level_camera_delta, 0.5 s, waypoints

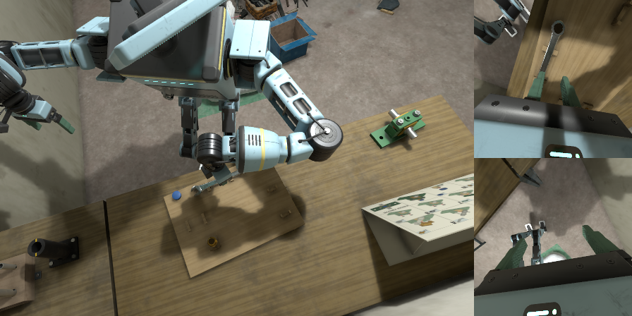R -648 725 461, 0 100 0, -99 0 16, 110. L -123 874 332, 1 100 -1, 53 -1 -85, 32. Base. Camera 973, -7 91 42, 100 8 0

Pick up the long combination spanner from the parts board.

R500500500 L464542505500516501500 B500500500
